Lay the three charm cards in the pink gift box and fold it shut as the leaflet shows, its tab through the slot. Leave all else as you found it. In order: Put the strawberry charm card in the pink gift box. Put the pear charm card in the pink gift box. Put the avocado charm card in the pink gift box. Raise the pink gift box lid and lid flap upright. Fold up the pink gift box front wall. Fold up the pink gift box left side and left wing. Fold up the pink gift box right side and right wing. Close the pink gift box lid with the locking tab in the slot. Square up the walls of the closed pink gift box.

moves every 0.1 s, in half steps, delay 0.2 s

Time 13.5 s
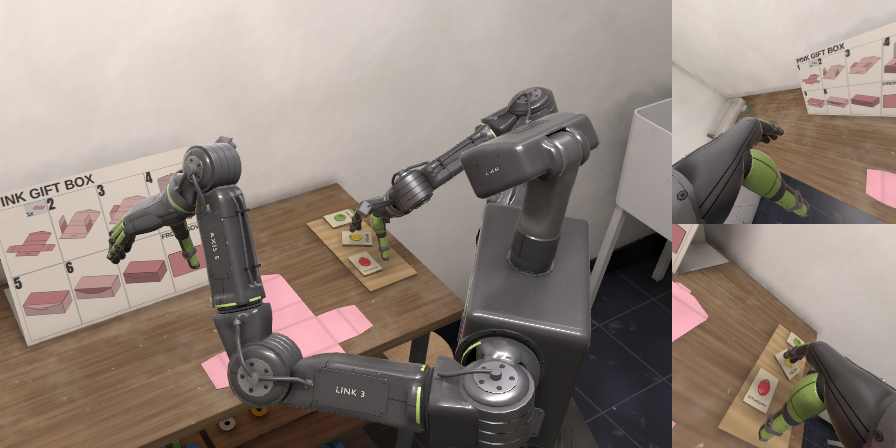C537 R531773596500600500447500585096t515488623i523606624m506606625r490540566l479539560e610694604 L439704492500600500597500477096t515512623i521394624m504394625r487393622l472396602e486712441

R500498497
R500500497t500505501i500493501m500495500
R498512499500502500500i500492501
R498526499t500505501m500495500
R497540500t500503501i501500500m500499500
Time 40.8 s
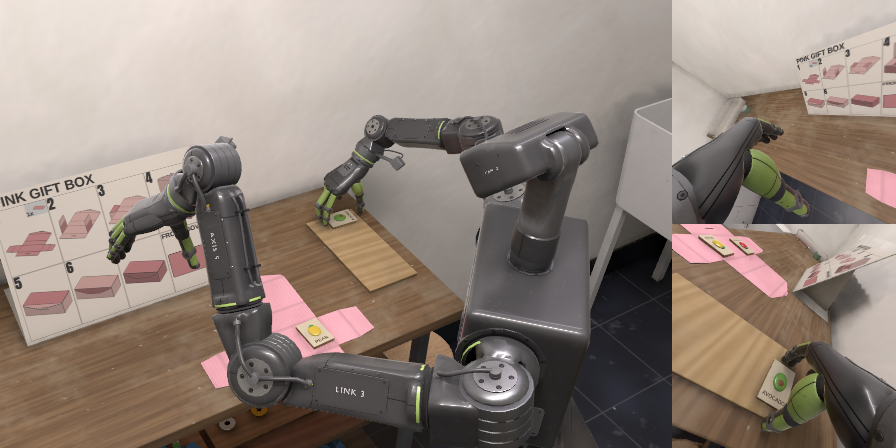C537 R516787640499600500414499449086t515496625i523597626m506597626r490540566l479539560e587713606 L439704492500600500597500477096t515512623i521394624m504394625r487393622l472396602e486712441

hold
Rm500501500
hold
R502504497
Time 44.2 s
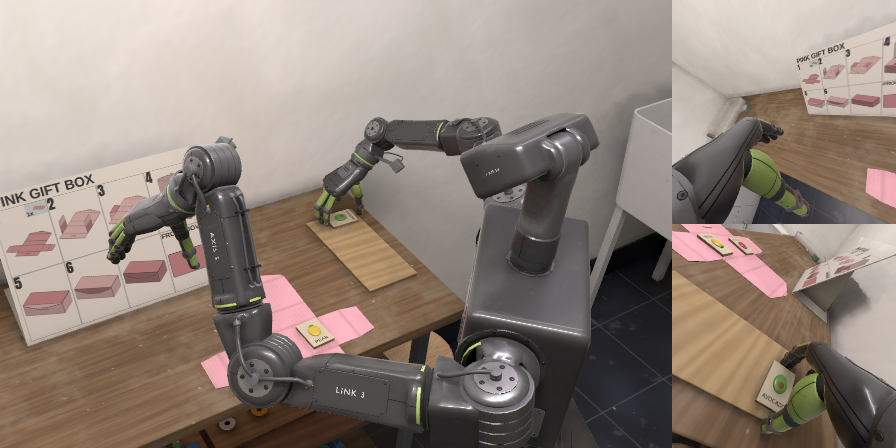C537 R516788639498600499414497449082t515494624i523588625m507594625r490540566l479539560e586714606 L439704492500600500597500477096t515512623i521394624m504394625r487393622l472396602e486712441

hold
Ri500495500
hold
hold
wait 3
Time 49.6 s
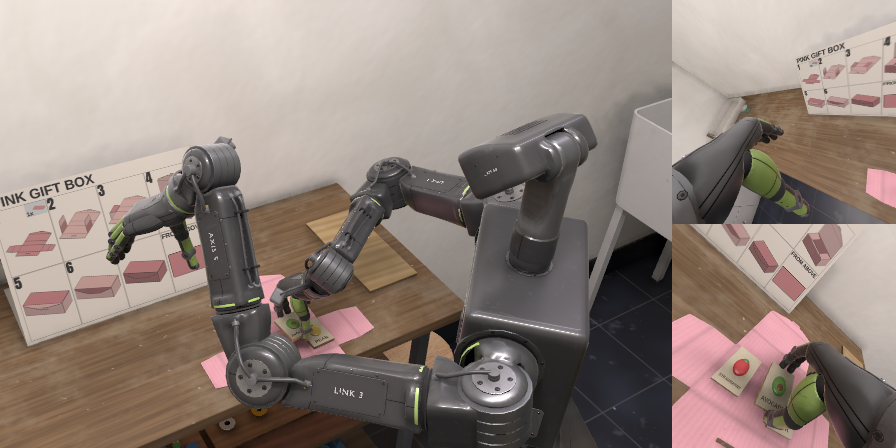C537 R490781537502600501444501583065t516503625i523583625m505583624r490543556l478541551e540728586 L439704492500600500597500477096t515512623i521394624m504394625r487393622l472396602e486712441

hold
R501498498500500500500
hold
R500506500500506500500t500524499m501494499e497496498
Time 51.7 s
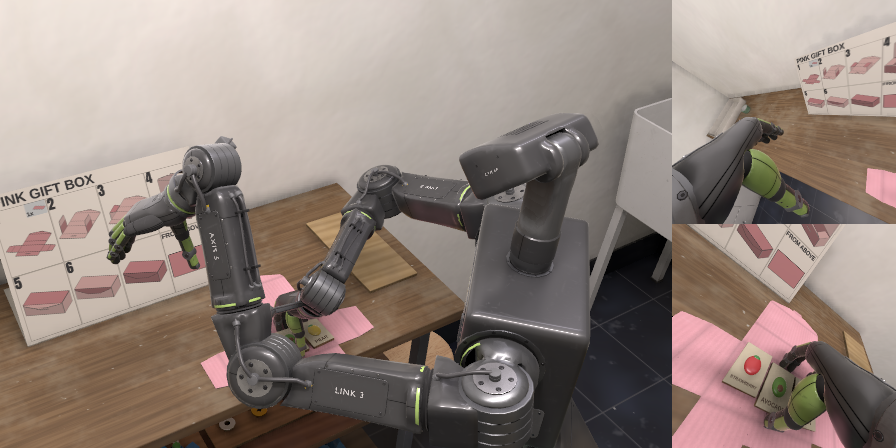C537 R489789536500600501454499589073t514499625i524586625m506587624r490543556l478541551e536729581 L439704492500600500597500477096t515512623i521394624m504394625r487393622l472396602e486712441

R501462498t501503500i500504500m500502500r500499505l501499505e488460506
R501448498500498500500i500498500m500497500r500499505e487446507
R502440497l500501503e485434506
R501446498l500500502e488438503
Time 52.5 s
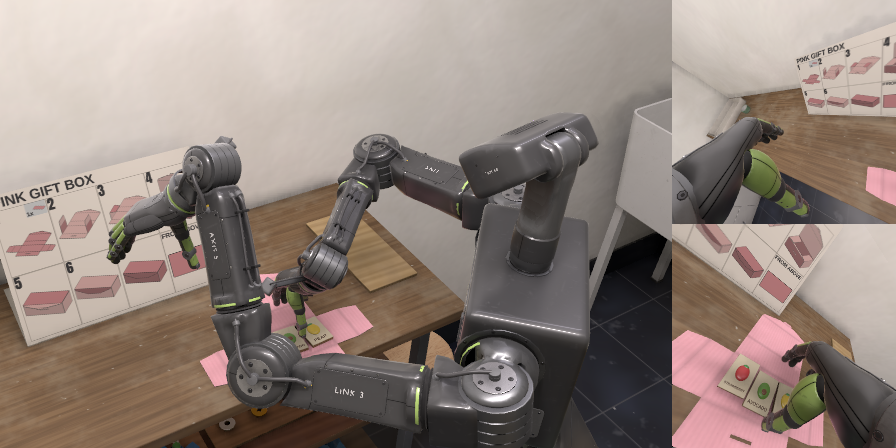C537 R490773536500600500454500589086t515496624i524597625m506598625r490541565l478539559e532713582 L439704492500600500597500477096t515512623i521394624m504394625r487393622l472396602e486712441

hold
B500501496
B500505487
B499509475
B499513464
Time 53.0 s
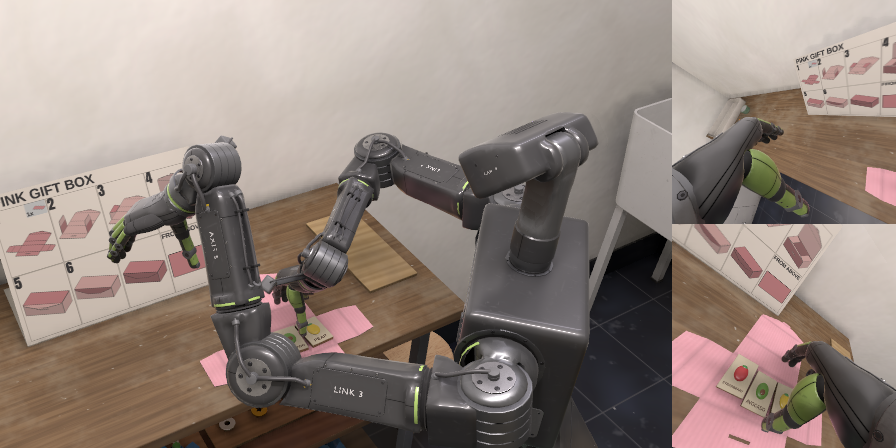C537 R490773537500600500455500589086t515496624i524597625m506598625r490540566l478539559e532712582 L439704493500600500597500476096t515512623i521394624m504394625r487393622l472396602e486712441

B500517454
B500520445
B499523437
B499525431
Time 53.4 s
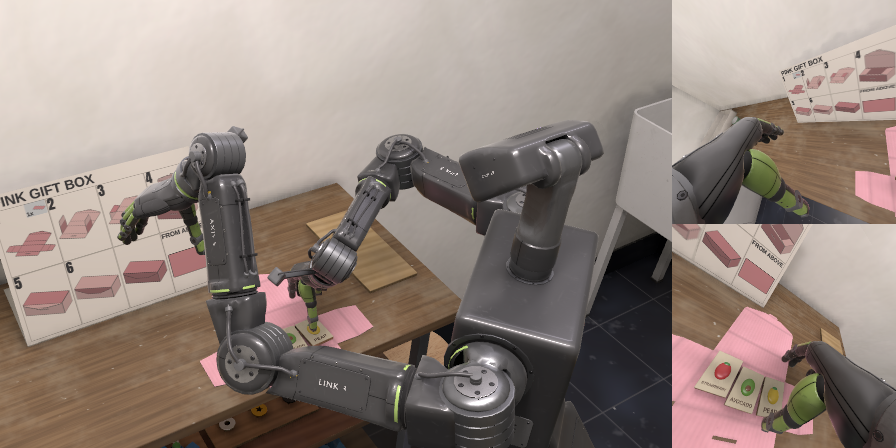C537 R497773542500600500466500594086t515496624i524597625m506598625r490540566l478539559e543712582 L441704504500600500593500464096t515512623i521394624m504394625r487393622l472396602e482712446

B500526427
B500527425
B500528424
B500527425
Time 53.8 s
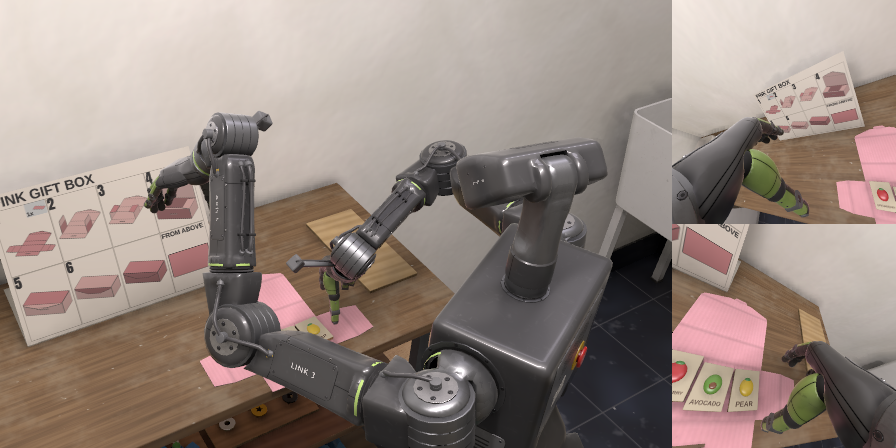C537 R511773548500600500487500599086t515496624i524597625m506598625r490540566l478539559e564712578 L449704524500600500583500445096t515512623i521394624m504394625r487393622l472396602e476712458

B500526428
B500524433
B499522440
B499519448
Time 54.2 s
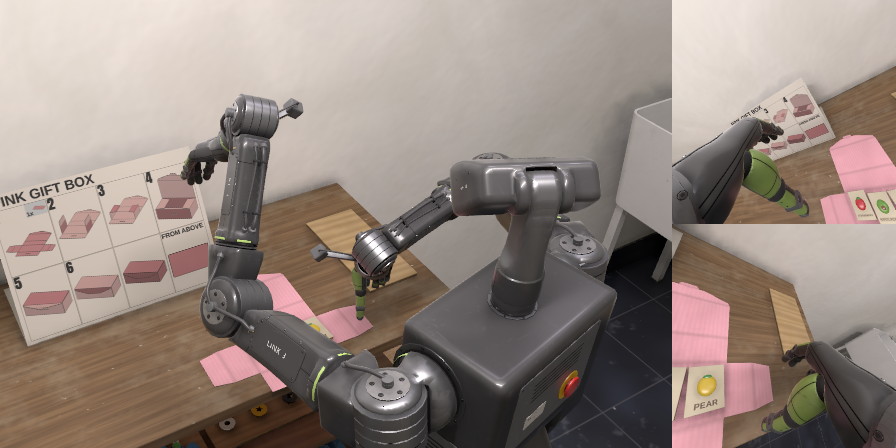C537 R527773552500600500510500600086t515496624i524597625m506598625r490540566l478539559e585712569 L460704542500600500569500427096t515512623i521394624m504394625r487393622l472396602e473712472

B500515457
B500511468
B499508479
B500504490
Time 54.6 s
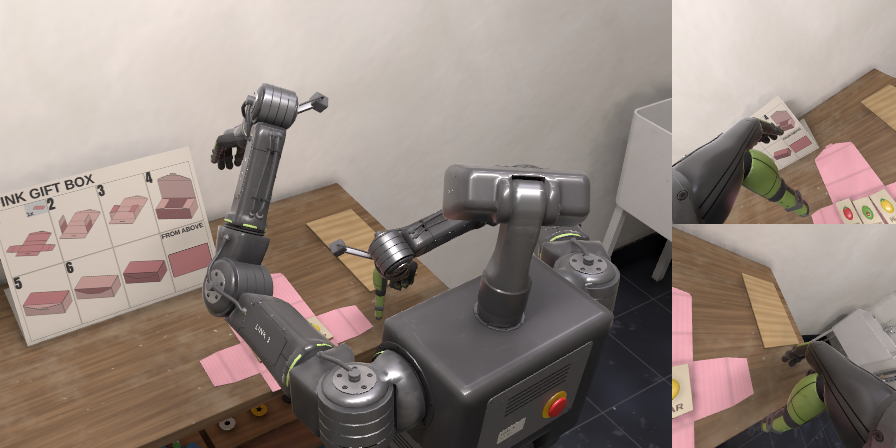C537 R538773552500600500525500597086t515496624i524597625m506598625r490540566l478539559e599712559 L471704552500600500557500418096t515512623i521394624m504394625r487393622l472396602e472712482

hold
hold
E501500
E514500
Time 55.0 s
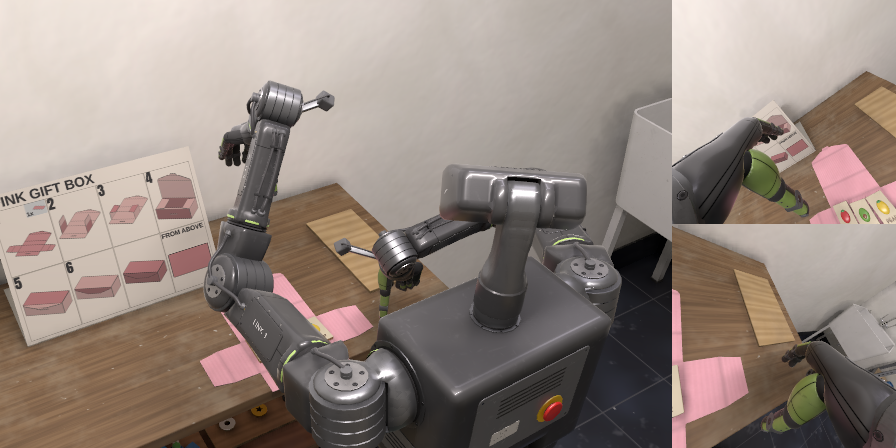C537 R540773552500600500527500596086t515496624i524597625m506598625r490540566l478539559e602712556 L473704554500600500555500416096t515512623i521394624m504394625r487393622l472396602e472712485

E542500
E575500
E604500
E618500
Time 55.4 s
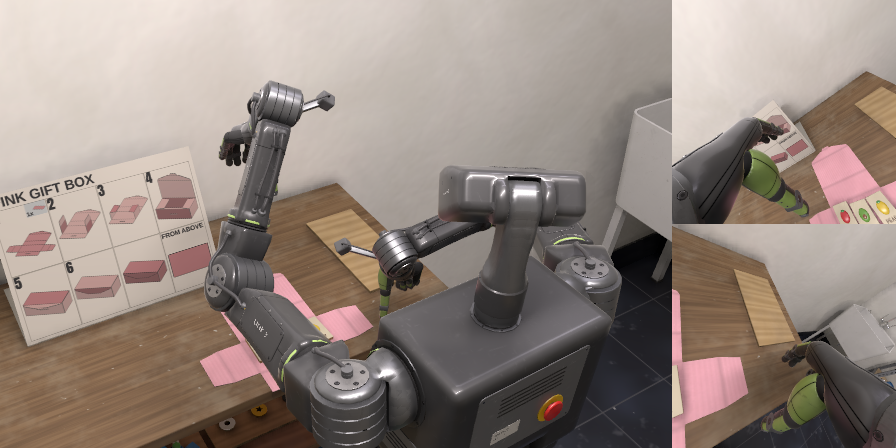C537 R540773552500600500527500596086t515496624i524597625m506598625r490540566l478539559e602712556 L473704554500600500555500416096t515512623i521394624m504394625r487393622l472396602e472712485

E615500
E594500
E560500
hold
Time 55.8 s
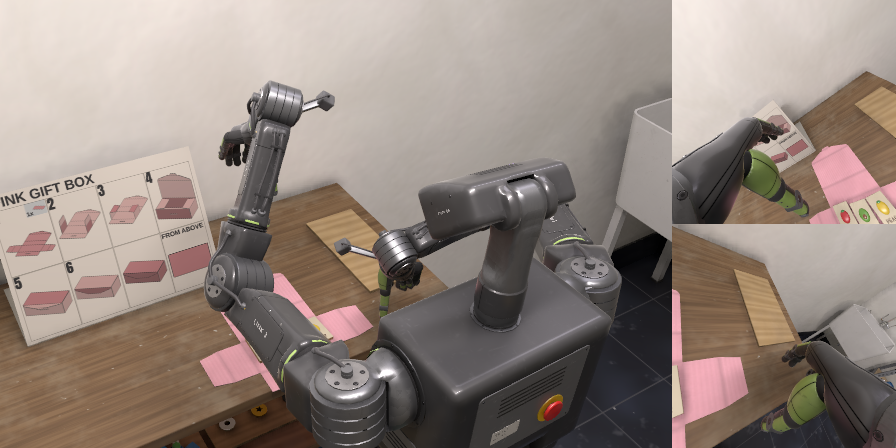C537 R540773552500600500527500596086t515496624i524597625m506598625r490540566l478539559e602712556 L473704554500600500555500416096t515512623i521394624m504394625r487393622l472396602e472712485

hold
hold
hold
hold
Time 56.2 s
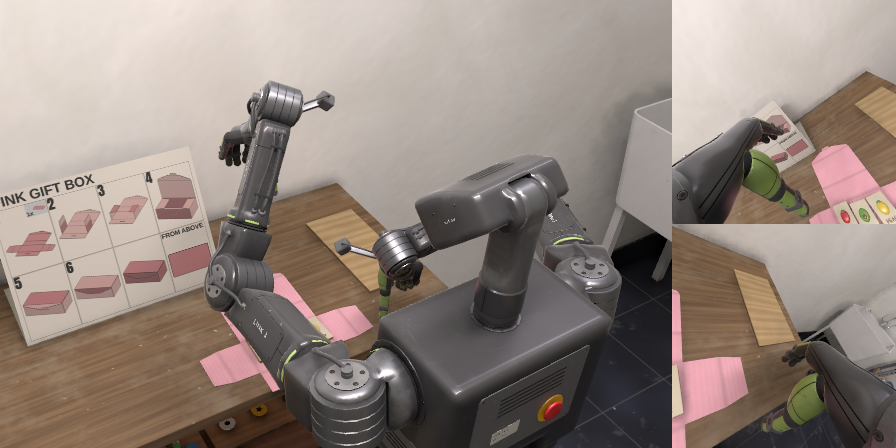C537 R540773552500600500527500596086t515496624i524597625m506598625r490540566l478539559e602712556 L473704554500600500555500416096t515512623i521394624m504394625r487393622l472396602e472712485

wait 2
Ri499501500m500495500
Rt500497500i497504500m499477494
Rt500494499i494506499m499455475
Rt500493499i493506499m500456458
Rt500495499i495504499m501474459
Rm501492477
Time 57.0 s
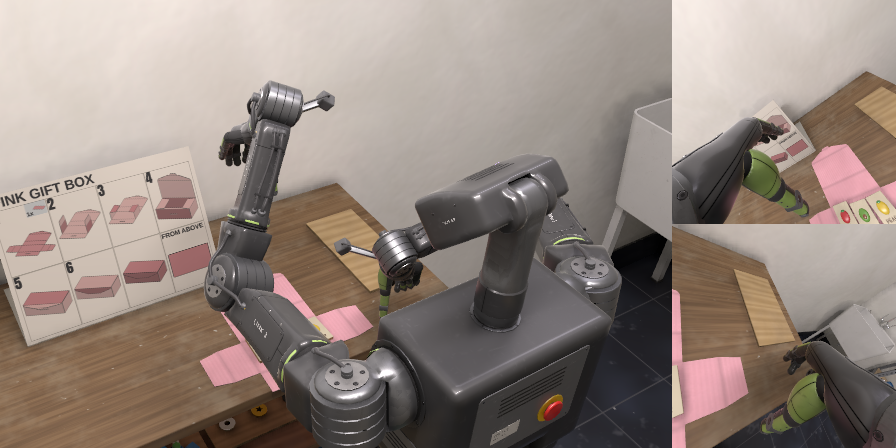C537 R540773552500600500527500596078t515493624i520602625m506570616r490540566l478539559e602712556 L473704554500600500555500416096t515512623i521394624m504394625r487393622l472396602e472712485

Rm501498491
hold
Rm500500498
Li499500500m500505500r500501500
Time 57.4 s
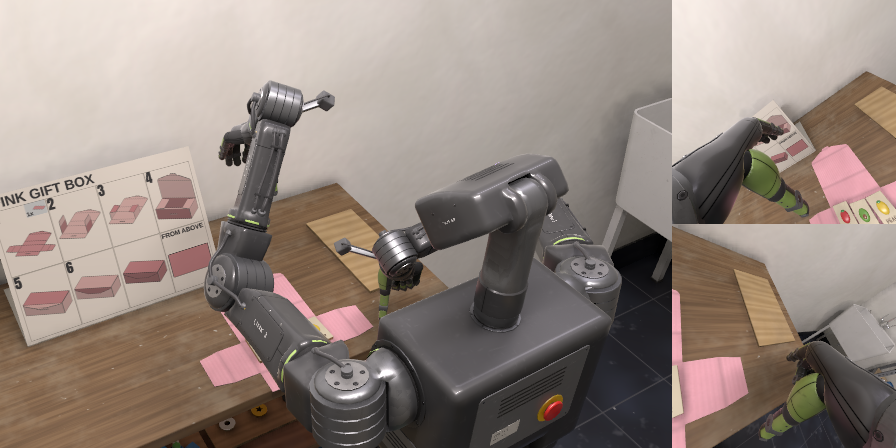C537 R540773552500600500527500596071t515488623i515605624m506544576r490540566l478539559e602712556 L473704554500600500555500416096t515512623i521394624m504394625r487393622l472396602e472712485

Li497500500m500529496r500518501l500505503
Li496500500m501553477r501547490l503533506
Li495500500m502551460r502562461l507560489
Lm502529457r502542450l507556459
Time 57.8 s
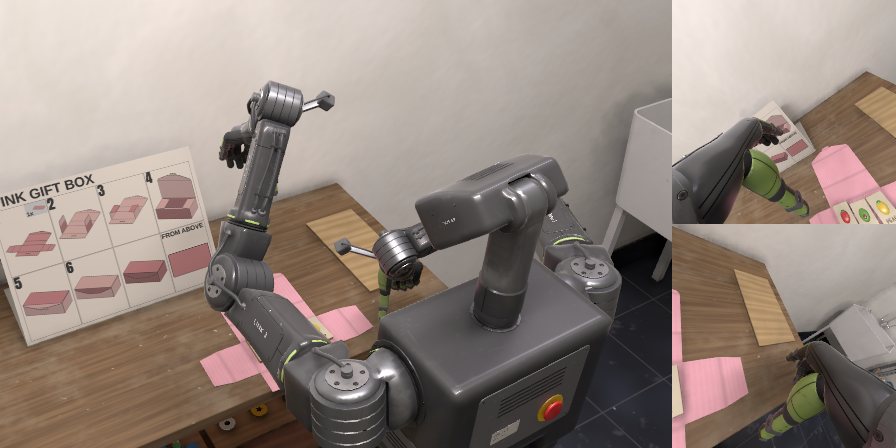C537 R540773552500600500527500596071t515488623i515605624m506544574r490540566l478539559e602712556 L473704554500600500555500416092t515512623i519394624m504415623r488406623l472400605e472712485

Lm501509473r501515459l502527455
Lm500501490r501501482l501504474
Lm500501497
Lr500500498l501500498
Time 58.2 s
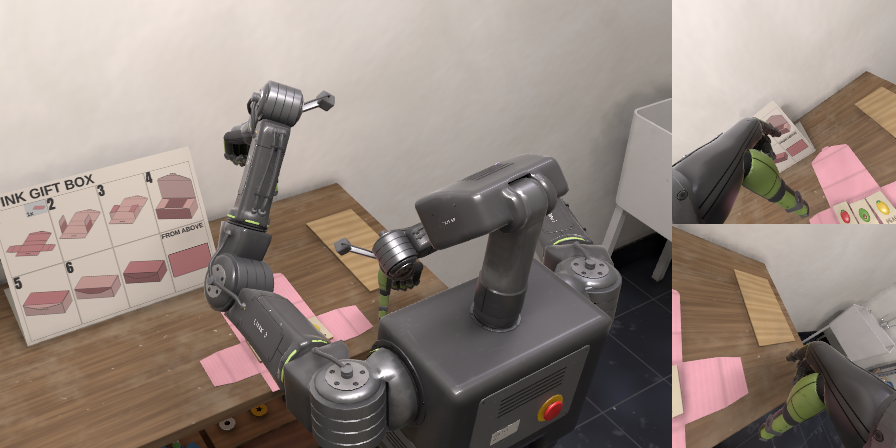C537 R540773552500600500527500596071t515488623i515605624m506544574r490540566l478539559e602712556 L473704554500600500555500416072t515512623i515395624m506456576r490459570l478462566e472712485

hold
Rt500504501i500495501 L500500497t500496502i500508502l500499497
R493498499503492502500t500511501i500488501e494486501 L498512493503502502500t500488502i500517502e486512489
R480496502506482502500t500513501i500488501e489472501 L491530488506506502500t500487501i500515501e467526474
R463494509512470504500t500512500i500492499e487474500 L484556482510512503500t500489501i500504500e449550452
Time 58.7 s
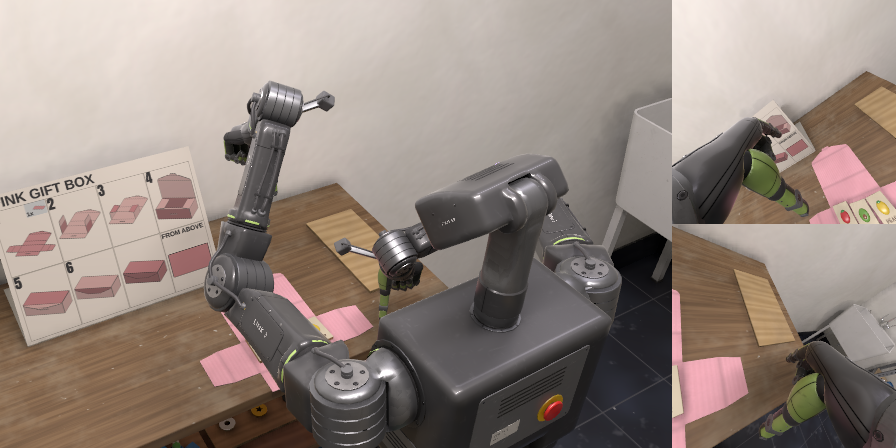C537 R540773552500600501527499596066t515491624i515600626m506544574r490540566l478539559e602712556 L473705554500600500555500416067t515510624i515400625m506457575r490459566l479461561e472712485

R450494515516458505500t500507501i500496501r500500499e492482501 L476582476516516505500t500494500i500502500e434568428
R444492517519448508500t500503500i500499500r500501500 L474598472519518505500e440584415
R441492517521446509500t500510500i500491500m500500499r500501499e509502502 L475602470519520505500t500498498e458594411
R441492520521446509500t501522498i501479498m500500497r500500497l501500498e513504500 L477604472519520505500t500498500i500509500m500500499r500500499l500500499e484554449
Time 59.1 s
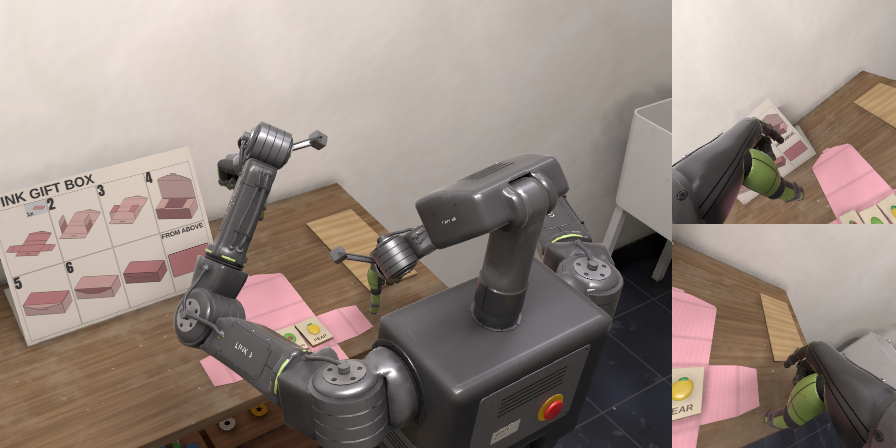C537 R531772555496599510500490600047t515504625i515589626m506544574r490540566l478539559e600707557 L468720551496599510546511412047t515496626i515411626m506457575r490459566l478461560e461722474

R443492521521444509500t500498499i500502499m500500501r500500501l501500500e514498501 L477604472521520506500t500499500i500500499r500501500e490596403
R443492521521444509500m500500501r500500501l500500501e517494501 L475604470522520507500t500491500i500507500r500500499e502564438
R443494521521444509500t499488500i499512500e517498501 L475606470521518506500t500500499i500496500r500500501e501574392
R444492522520446510500e516500500 L475602470522520507500t500502500i500496500m500500501e506540434
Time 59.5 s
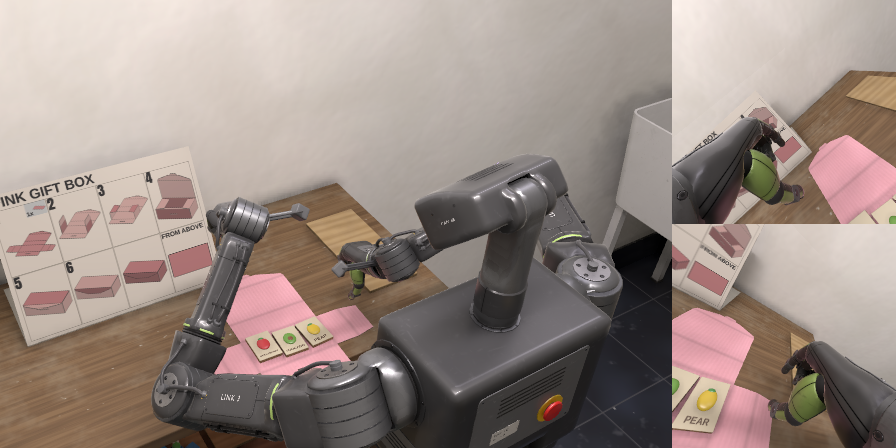C537 R517771560484597521460474588034t516514624i516581626m506544574r490540565l479539559e602706557 L463743546494597524531525408043t515494625i515415625m506457574r490460566l478461559e455743454

R447492522520450510500e513500500 L475594473519518508500t500504500e506540401
R462496516514462508500e507504501 L482576478516514505500e508520445
R477494510508476506500 L488546486512508501500e505512455
R491500505505488504500 L496524492506504499500e503508480
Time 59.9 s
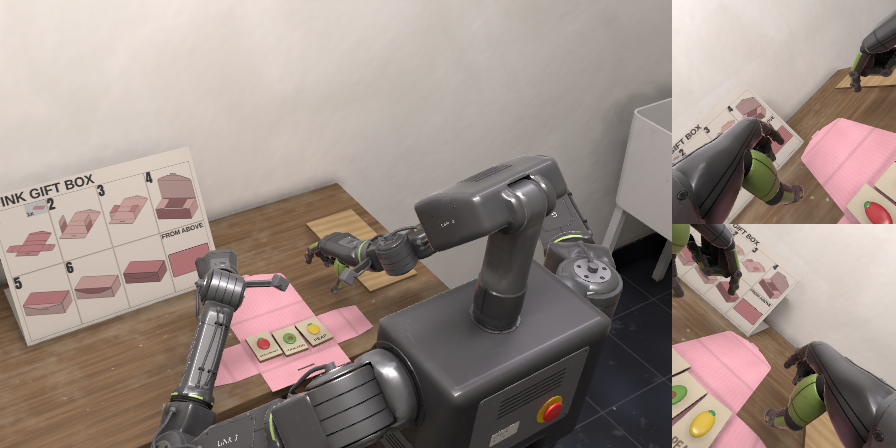C537 R504769565470592526432460562045t515506624i515588625m506544574r490540566l478539560e604706557 L458765540493592538517539409045t515494625i515412625m506457575r490460566l478461559e455756431

L500504497
hold
hold
hold
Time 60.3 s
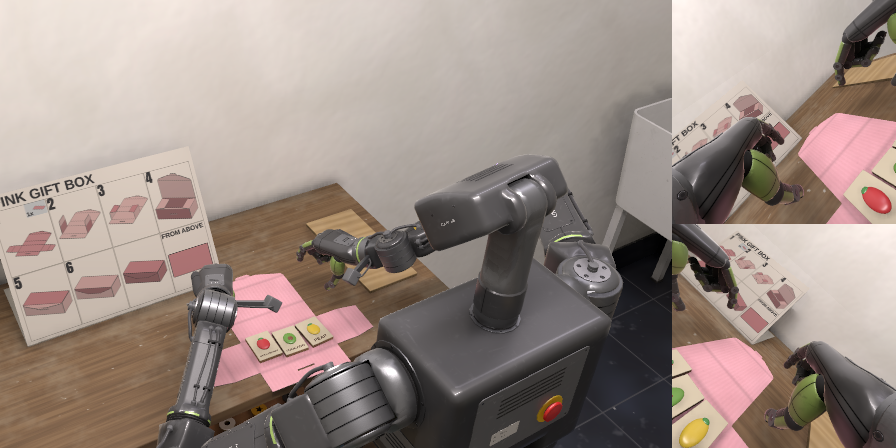C537 R502769567466591526428458555045t515506624i515588625m506544574r490540566l478539560e605706557 L456769539494591542514542411045t515494625i515412625m506457575r490460566l478461559e456757425

hold
L503496500
R503498500 L504496498
L504496498
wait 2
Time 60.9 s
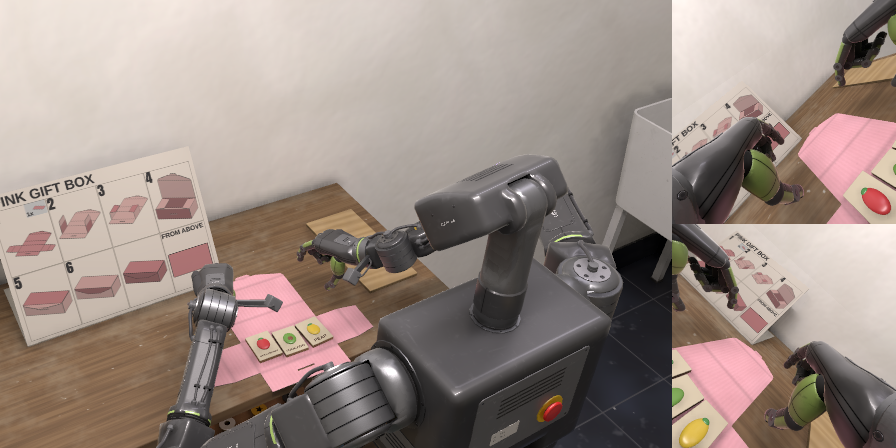C537 R502769567466591526428458555045t515506624i515588625m506544574r490540566l478539560e605706557 L457769540494591542514542410045t515494625i515412625m506457575r490460566l478461559e456757425

R500506503500498500500 L500506503
R497516508 L500518510
R493530515 L498532516499502502500
R490538520 L497540520
R491542518 L495540519
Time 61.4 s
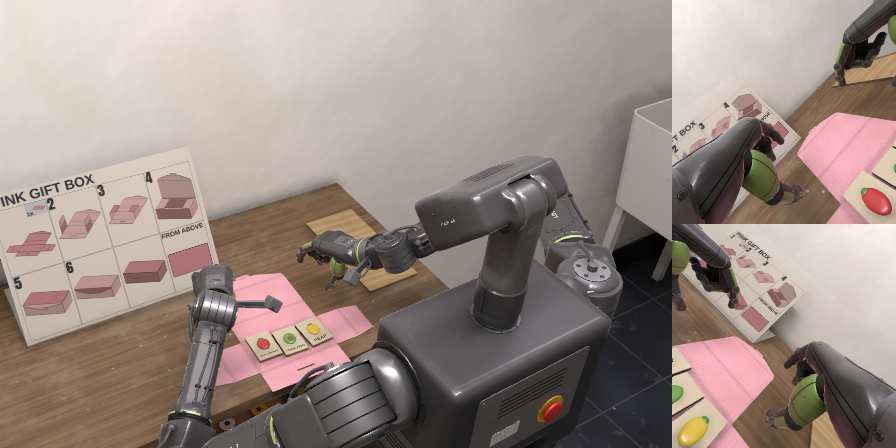C537 R501771568466591525428458555045t515506624i515588625m506544574r490540566l478539560e605707557 L456771541494591542514542410045t515494625i515412625m506457575r490460566l478461559e457758426

R493538515 L498538516
R498532509e487518497 L499534507502500501500
R500526503e490516497 L502526501
R501518498 L501518498
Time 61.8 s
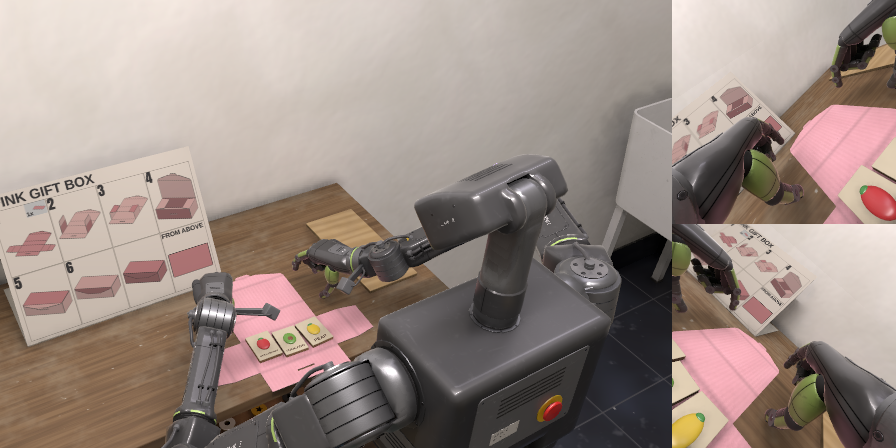C537 R499781572466591525428458555045t515506624i515588625m506544574r490540566l478539560e602714556 L455780545494591541513542410045t515494625i515412625m506457575r490460566l478461559e459760429

R502512497 L500512500
R501506498
hold
Rt501498501 Lt500501500
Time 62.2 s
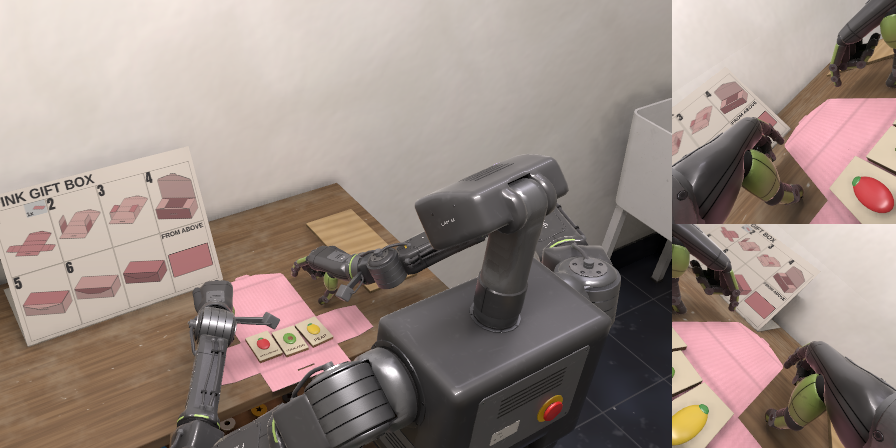C537 R499785572466591525428458554045t514506624i515588625m506544574r490540566l478539560e601717556 L455785546493590542513543410045t515494625i515412625m506457575r490460566l478461559e461761428

hold
hold
R501504498 L501502498
Rt501498500
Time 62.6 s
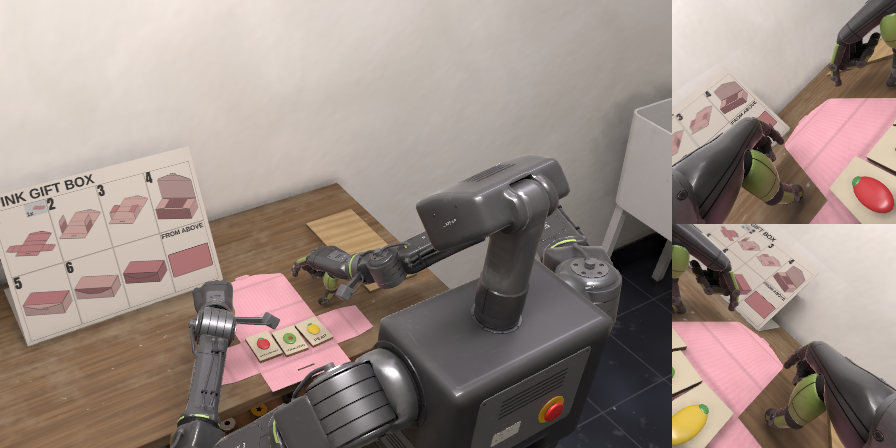C537 R499785572466591525428458555045t515506625i515588625m506544574r490540566l478539560e601717556 L455785546493591542513542410045t515494624i515412625m506457575r490460566l478461559e461761429

hold
R501502498 L501500498t500501500
Rt501498499
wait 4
R503502490 L505500494t501501499
R505502481 L510500490
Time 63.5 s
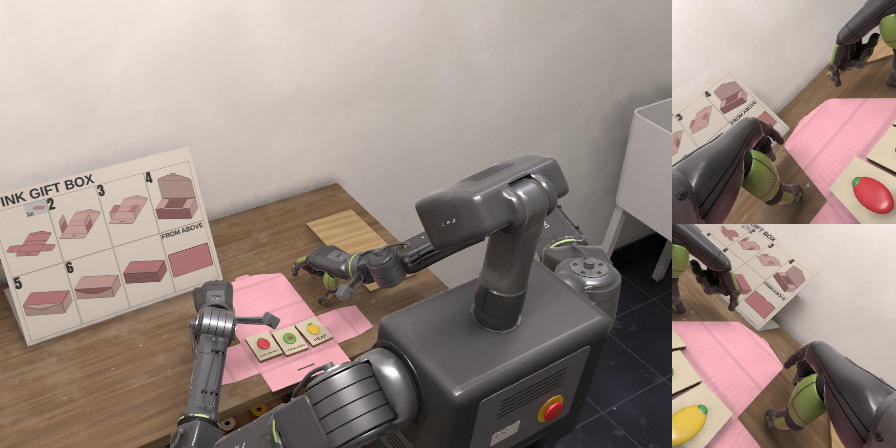C537 R499785572466591525427458554046t515505624i515588625m506544574r490540566l478539560e601717556 L455785546493591542513542410045t515494624i515412625m506457575r490460566l478461559e461761429

R508500471 L518500484501500498500
R511500463 L523498477t501502500
R516500460500498500500 L523498470t501503500
R522500459t501496501 L523500467
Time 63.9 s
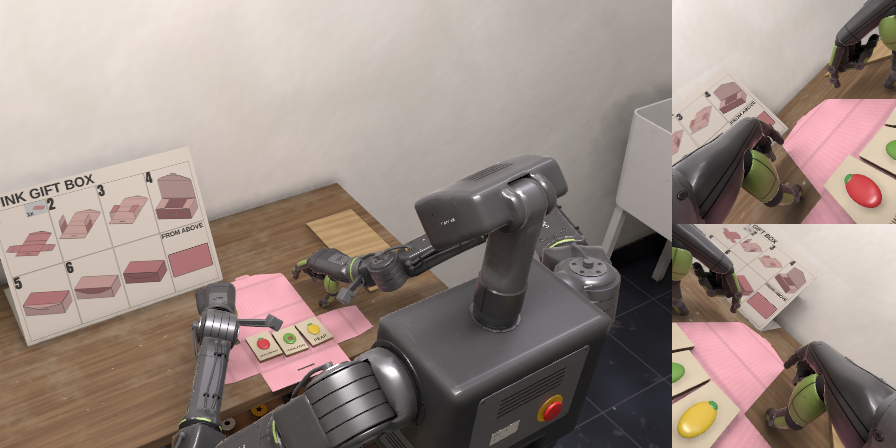C537 R499785569466591525427458554044t515507624i515588625m506544574r490540566l478539560e602717556 L457785544494591542513542410044t515493624i515412625m506457575r490460566l478461559e461762427

R526500457 L523500464500498500500
R526502457500498500500 L521500463t500502501
R526502457 L521502463500498500500
R528502458500498500500t500495499 L520502462
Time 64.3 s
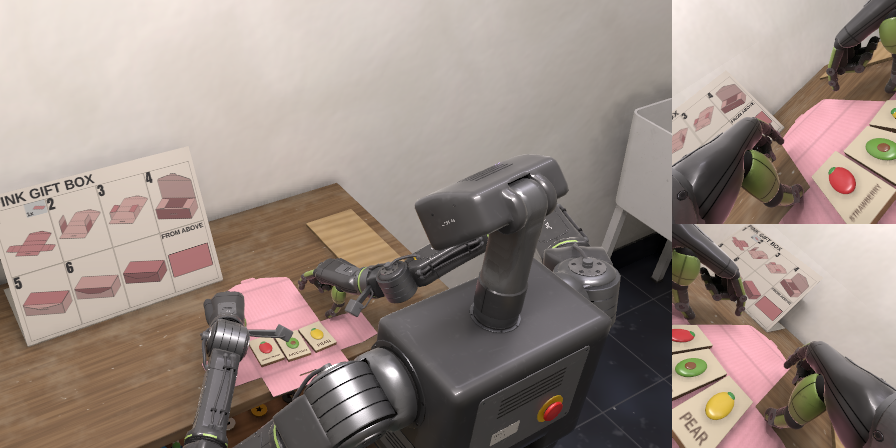C537 R503785561466591525427458554045t515507625i515588625m506544574r490540566l478539560e605719555 L462785537494590542514543411045t515494624i515412625m506457575r490460566l478461559e463765420

R523502464 L521502460500498500500t500504500
R515502474 L521502463t500506499
R510502485 L518502471
L512502479498498499500
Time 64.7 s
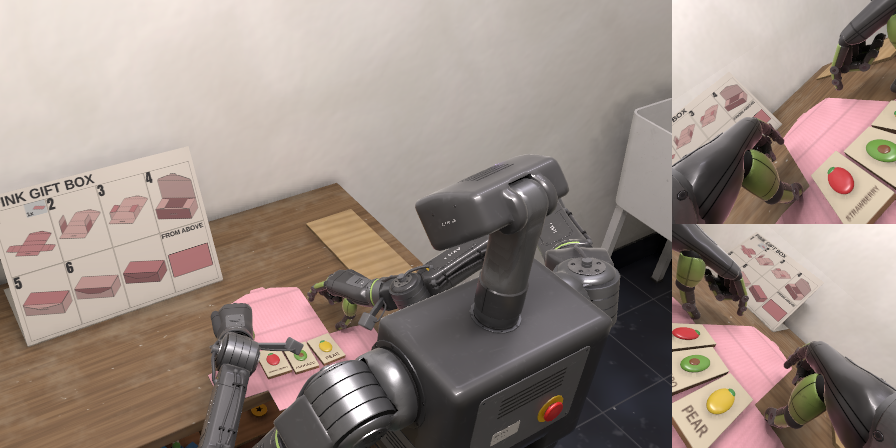C537 R508785552465591525426458552045t515506624i515588625m506544574r490540566l478539560e609721555 L467785529493590542515543411043t515492625i515412625m506457575r490460566l478461559e466766412

L507502488t501506500
Rt501495500 L504500495500500500500t502506500
hold
Lt502505500
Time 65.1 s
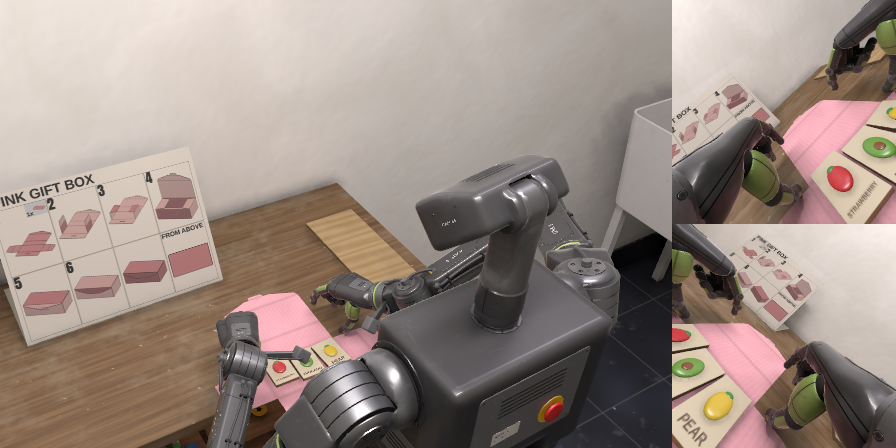C537 R509785551465591524426458553045t515506624i515588625m506544574r490540566l478539560e609722555 L469785524493591542516542411044t515494624i515412625m506457575r490460566l478461559e467767408

Lt502505500
R502496501t502495499 L498496503
R499484507 L494486508
R499462512 L490464510
R499444514t499502501e502458507 L485446509t499498500
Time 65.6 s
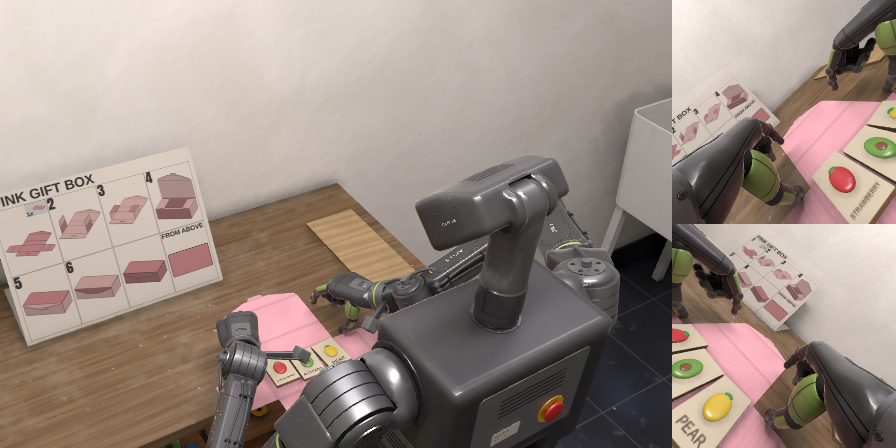C537 R509785551466591524426458553047t516504624i515588625m506544574r490540566l478539560e609722555 L469785525493591542516542411047t517496624i515412625m506457575r490460566l478461559e467767409

R501444511t498504501e503460505 L488444506500502500500t498496500
R502454507501500498500e505468504 L493454502t498496500
R502472501 L497472500
hold
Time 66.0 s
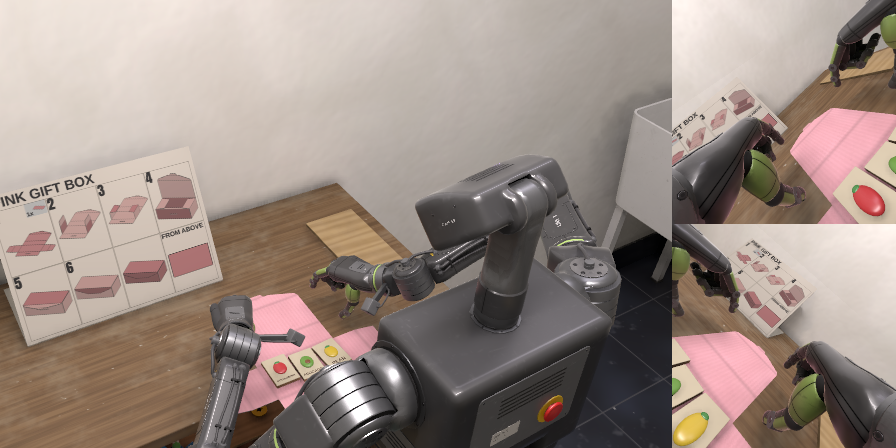C537 R509775554466591524426458553048t516503624i515588625m506544574r490540566l478539560e611714556 L466776527493591542515542411048t516497624i515412625m506457575r490460566l478461559e462763412

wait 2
Li500499500
Lt500504501i500495501
Lt500510500i500489500
Lt500514499i500486499
Lt500512498i500489498
